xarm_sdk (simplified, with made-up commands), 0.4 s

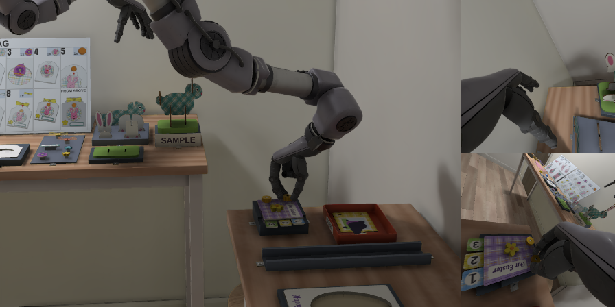R 421 -360 51, 0 0 -100, -19 98 0, 14, tips 14 34 124, 22 63 125, 5 62 126, -11 40 65, -27 38 59. L 593 424 282, 0 0 -100, -100 0 0, 96, tips 15 12 123, 26 -105 124, 5 -106 125, -16 -106 122, -40 -102 103. Base. Camera -656 -1325 609, 65 69 -31, 73 -68 0
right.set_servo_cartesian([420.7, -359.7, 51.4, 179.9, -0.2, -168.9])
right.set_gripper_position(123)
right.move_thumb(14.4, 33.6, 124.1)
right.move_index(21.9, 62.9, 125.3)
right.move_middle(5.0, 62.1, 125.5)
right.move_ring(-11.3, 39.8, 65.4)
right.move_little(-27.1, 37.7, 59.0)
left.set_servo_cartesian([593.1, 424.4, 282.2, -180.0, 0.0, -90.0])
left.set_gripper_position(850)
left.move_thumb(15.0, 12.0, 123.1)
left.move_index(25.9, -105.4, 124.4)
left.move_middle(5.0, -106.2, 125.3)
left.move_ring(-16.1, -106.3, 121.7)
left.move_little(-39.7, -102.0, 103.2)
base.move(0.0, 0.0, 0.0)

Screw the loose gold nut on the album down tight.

right.set_servo_cartesian([418.6, -359.7, 49.6, 180.4, -0.4, -218.0])
right.set_gripper_position(5)
right.move_thumb(16.6, 46.3, 120.2)
right.move_index(21.0, 55.3, 123.6)
right.move_middle(5.0, 54.4, 122.6)
right.move_ring(-11.3, 39.8, 60.1)
right.move_little(-27.1, 37.7, 56.0)
left.set_servo_cartesian([592.7, 424.4, 282.0, -180.0, 0.0, -90.0])
base.move(0.0, -0.1, 0.0)
